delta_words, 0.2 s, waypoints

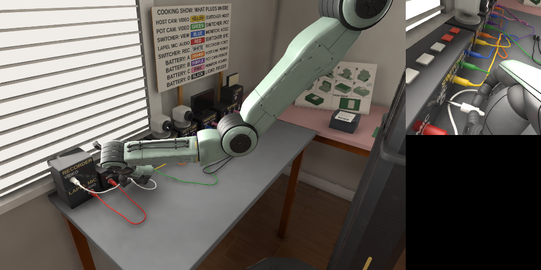R -259 613 746, -36 91 18, 65 11 76, 0, tips 22 44 128, 24 69 131, 8 54 76, -14 52 67. Base. Camera 635, 0 48 88, 100 -1 0

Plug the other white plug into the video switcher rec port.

R left 10 away 9t503521488i505479486m500500500r500500500 B500500500
